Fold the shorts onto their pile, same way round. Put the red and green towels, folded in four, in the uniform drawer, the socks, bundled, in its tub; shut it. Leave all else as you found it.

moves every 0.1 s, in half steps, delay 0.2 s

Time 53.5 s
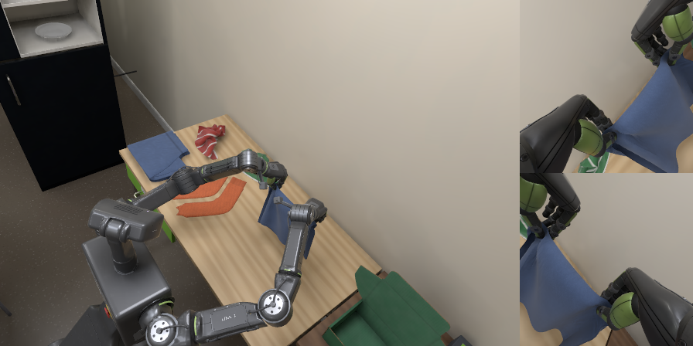C546 R580763451518597514553479582003t517532624i522550625m502550627r487547621l472549609e543742351 L552764487517597514408521468001t519467623i521450625m505453626r487453621l472451609e462766482

B495561501
B495563501
B495565501
B494567501
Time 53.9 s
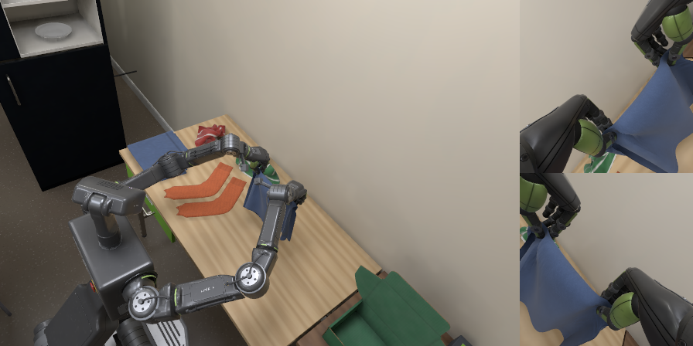C546 R563763471518597514552479583003t517532624i522550625m502550627r487547621l472549609e526742371 L535764507517597514408521468001t519467623i521450625m505453626r487453621l472451609e445766502

B494568501
B494569501
B494570501
B494571502
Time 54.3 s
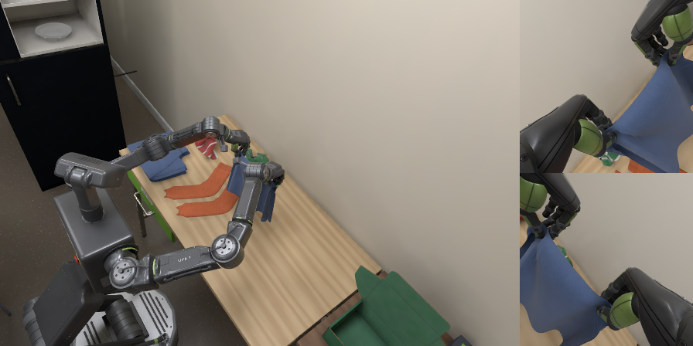C546 R543763494518597514552479583003t517532624i522550625m502550627r487547621l472549609e507742393 L515764530517597514408521468001t519467623i521450625m505453626r487453621l472451609e425766524

B494571502
B494570501
B494570501
B494569501
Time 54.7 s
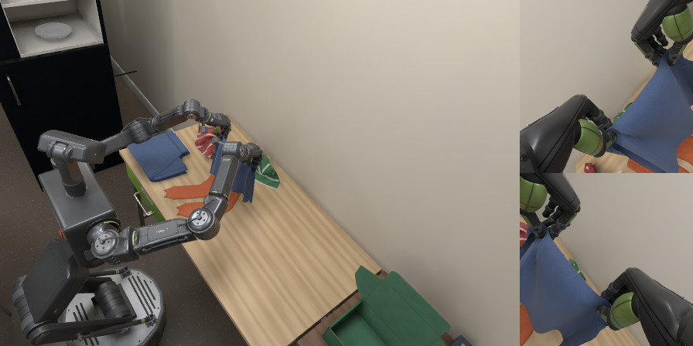C546 R522763519518597514552479583003t517532624i522550625m502550627r487547621l472549609e486742417 L493764554517597514408521467001t519467623i521450625m505453626r487453621l472451609e404766548

B494568501
B495567501
B495565501
B495563501
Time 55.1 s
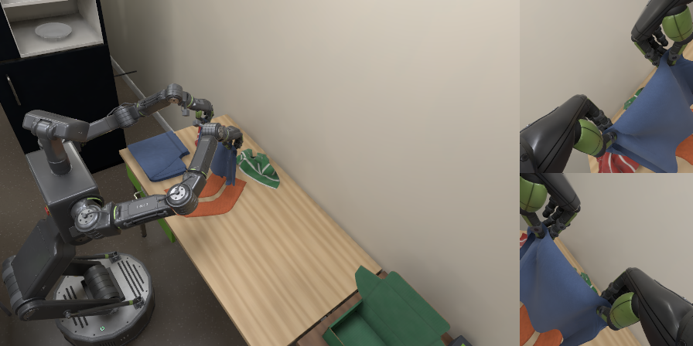C546 R501763542518597514551479583003t517532624i522550625m502550627r487547621l472549609e465742440 L472764577517597514408521467001t519467623i521450625m505453626r487453621l472451609e383766571

B494561502
B495558501
B495555501
B496553501
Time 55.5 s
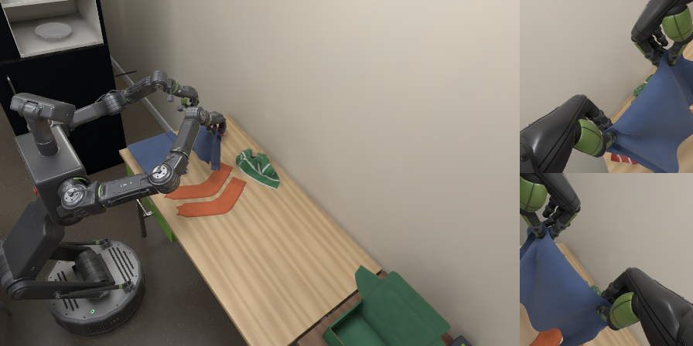C546 R482763563517598514551479583003t517532624i522550625m502550627r487547621l472549609e447742462 L453764599517597514408521467001t519467623i521450625m505453626r487453621l472451609e364766592

B496549501
B496546501
B496542501
B497538500
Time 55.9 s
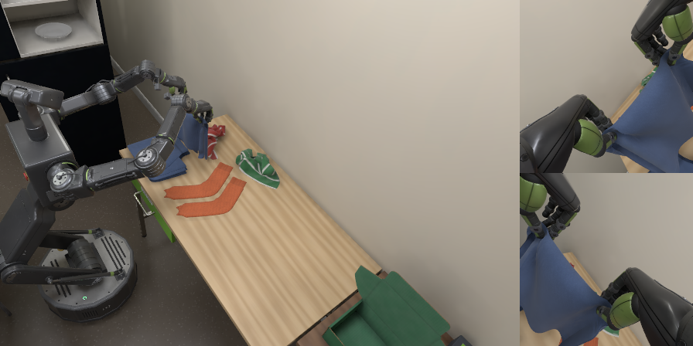C546 R466763581518597514551479584003t517532624i522550625m502550627r487547621l472549609e431742480 L438764616517597514408521466001t518467623i521450625m505453626r487453621l472451609e348766609

B497534500
B497530501
B498526501
B499521500
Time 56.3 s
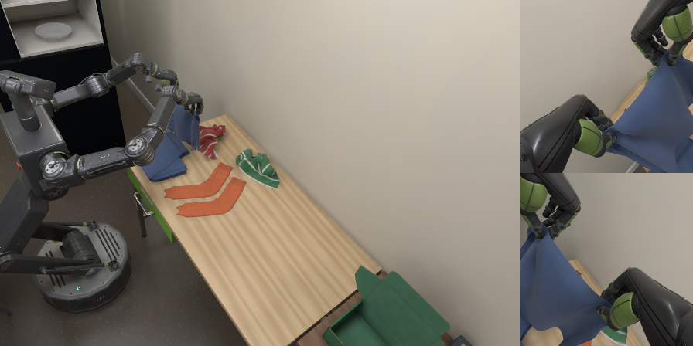C546 R455763593518597514551479584003t517532624i522550625m502550627r487547621l472549609e419742493 L426764628517597514408521466001t518467623i521450625m505452626r487453621l472451609e336766622

B499517500
B499512500
B499507500
hold
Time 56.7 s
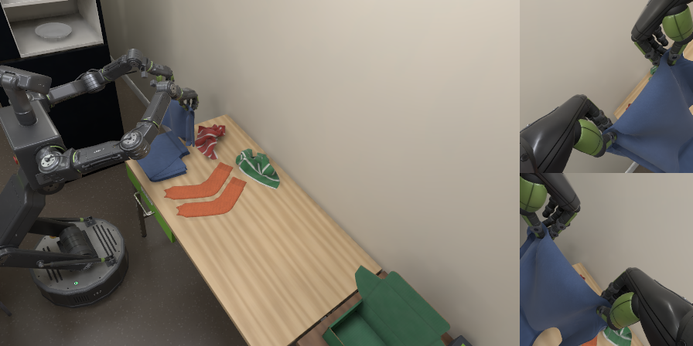C546 R449763600517597514551479584003t517532624i522550625m502550627r487547621l472549609e413742500 L420764635517597514408521466001t518467623i521450625m505452626r487453621l472451609e329766630

hold
hold
hold
hold
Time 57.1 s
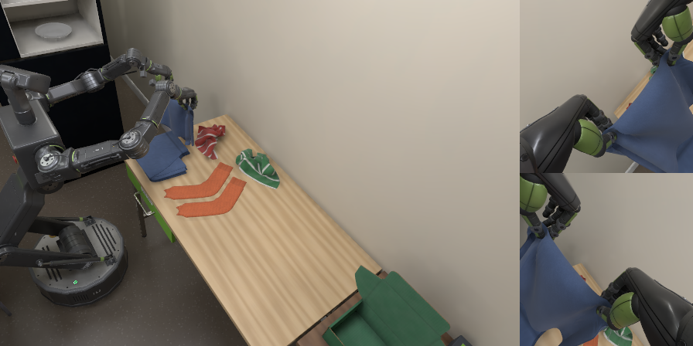C546 R448763600517597514551479584003t517532624i522550625m502550627r487547621l472549609e411742501 L420764635517597515408521466001t518467623i521450625m505452626r487453621l472451609e328766631

hold
hold
hold
hold
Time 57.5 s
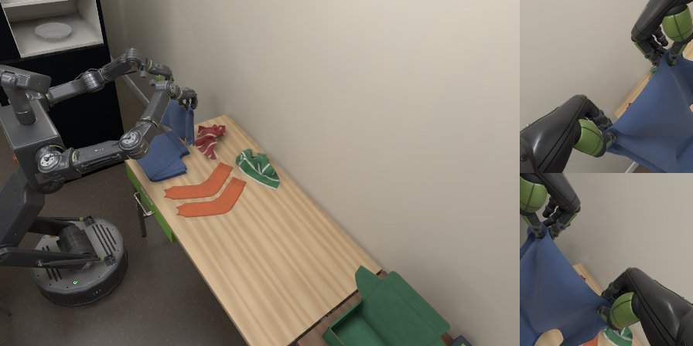C546 R448763600517597514551479584003t517532624i522550625m502550627r487547621l472549609e411742501 L420764635517597515408521466001t518467623i521450625m505452626r487453621l472451609e328766631

hold
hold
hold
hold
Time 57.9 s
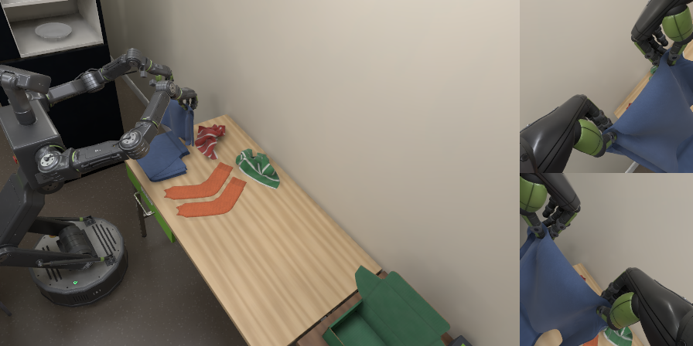C546 R449763600517597514551479584003t517532624i522550625m502550627r487547621l472549609e411742501 L420764635517597515408521466001t518467623i521450625m505452626r487453621l472451609e328766631

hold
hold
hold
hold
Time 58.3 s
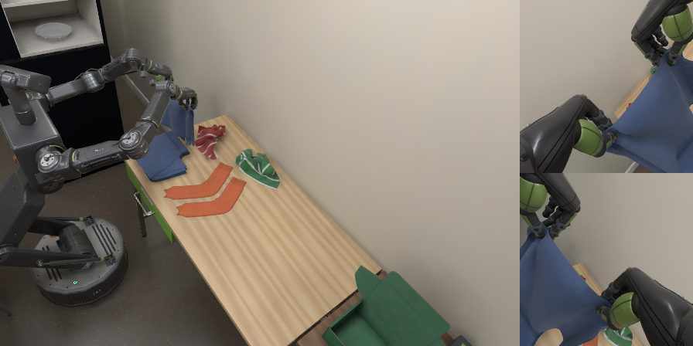C546 R448763600517597514551479584003t517532624i522550625m502550627r487547621l472549609e411742501 L420764635517597515408521466001t518467623i521450625m505452626r487453621l472451609e328766631

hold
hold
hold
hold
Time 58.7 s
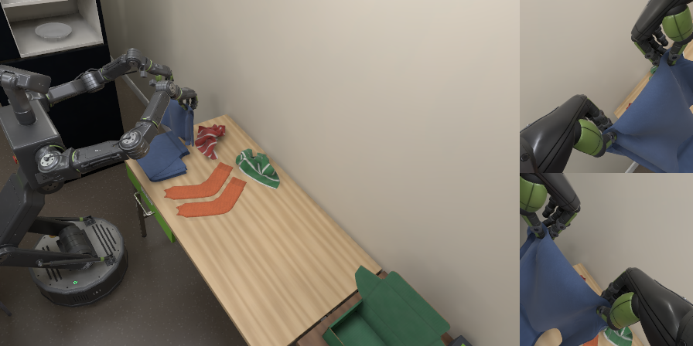C546 R448763600517597514551479584003t517532624i522550625m502550627r487547621l472549609e411742501 L420764635517597515408521466001t518467623i521450625m505452626r487453621l472451609e328766631

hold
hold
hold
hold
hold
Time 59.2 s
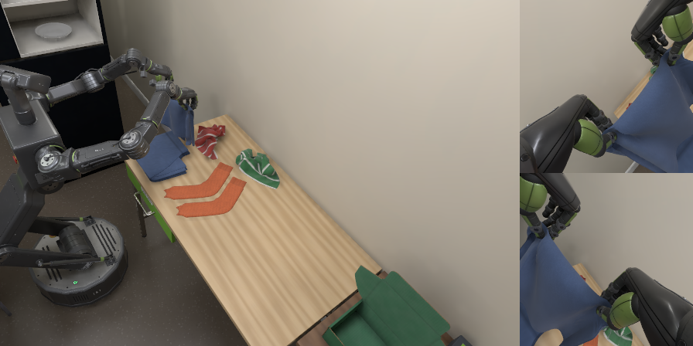C546 R448763600517597514551479584003t517532624i522550625m502550627r487547621l472549609e411742501 L420764635517597515408521466001t518467623i521450625m505452626r487453621l472451609e328766631

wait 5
R504502502501500498500 L504502502501500498500
R512508503502502496500 L514508504502502496500
R520516505504502495500 L523514508504502495500
R525520507505502494500 L528518511504502495500
R530522507505502494500 L531520510505502494500
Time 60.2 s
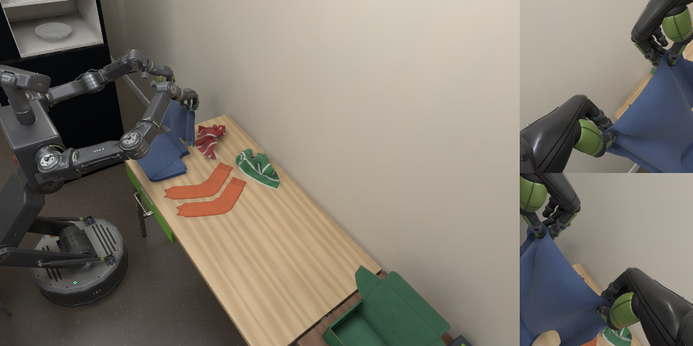C546 R451765601519597515551477583003t517532624i522550625m502550627r487547621l472549609e412743502 L422766636519597515408523467001t518467623i521450625m505452626r487453621l472451609e328767630

R527518508505502494500 L531518510505502494500
R520514505504502495500 L523514508504502495500
R512508503 L514508507503502495500
R506504501502502496500 L505502503
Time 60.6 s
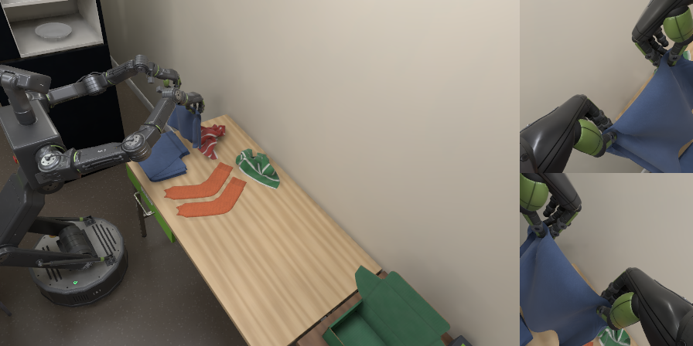C546 R458770603523596518551472581003t517532624i522550625m502550627r487547621l472549609e413747502 L430771639522596518409527469001t519467623i521450625m505452626r487453621l472451609e330769628

hold
hold
R496496498500500500500
hold
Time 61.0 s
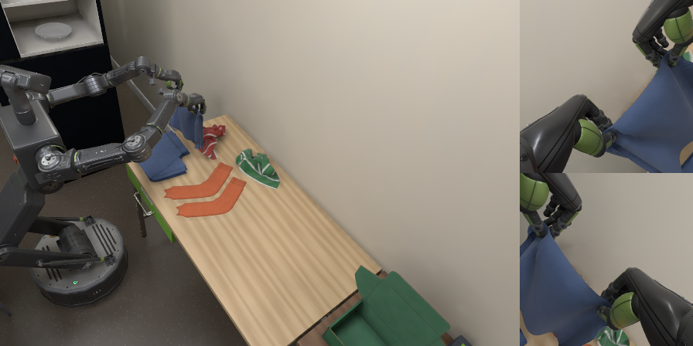C546 R459771604525595519551470581003t517532624i522550625m502550627r487547621l472549609e413748503 L432772639524595519409529470001t519467623i521450625m505452626r487453621l472451609e331770627

R496496500
hold
hold
L496498500
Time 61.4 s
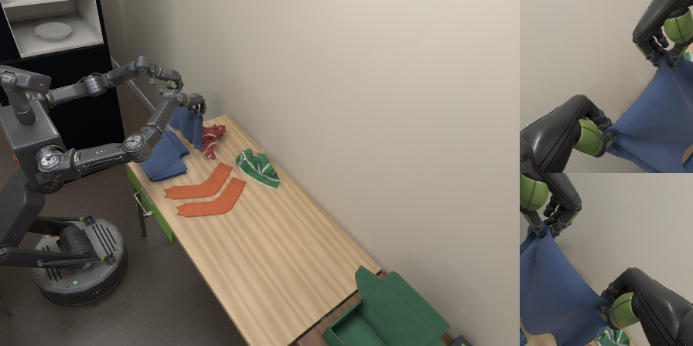C546 R459771604525595519551470581003t517532624i522550625m502550627r487547621l472549609e413748503 L432772639524595519409529470001t519467623i521450625m505452626r487453621l472451609e331770627

R496504498e499510506 L496506500e501506498
R496522498e499526506 L496520500e501522498
R496538498e499542506 L496536500e502538496
R498546499e500548504 L498546499e501546498
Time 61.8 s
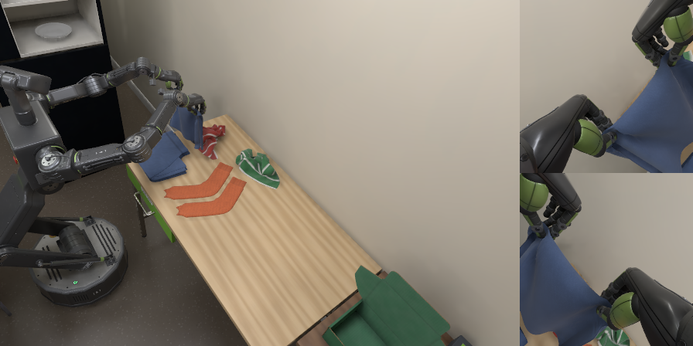C546 R459773604525595519551470581003t517532624i522550625m502550627r487547621l472549609e413748503 L431773639524595519409529470001t519467623i521450625m505452626r487453621l472451609e331770628

R498548499e500550504 L498548499e501548498
R496544498e500548504 L496544500e501546498
R496534500e499542506 L496534500e504540497
R496516500e498528508 L496518498e504522495
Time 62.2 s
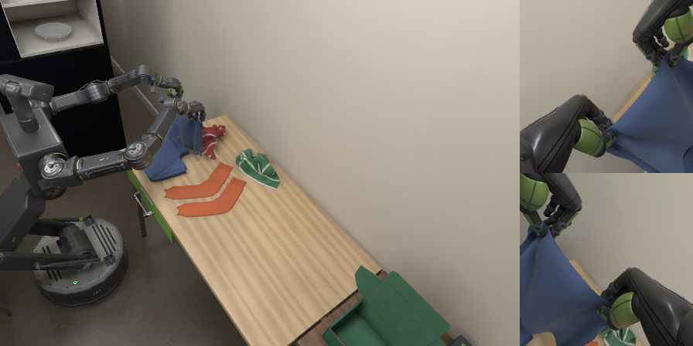C546 R459784604525595519551471581003t517532624i522550625m502550627r487547621l472549609e413758503 L432784639524595519409529470001t519467623i521450625m505452626r487453621l472451609e331780628

L496502498
hold
hold
hold
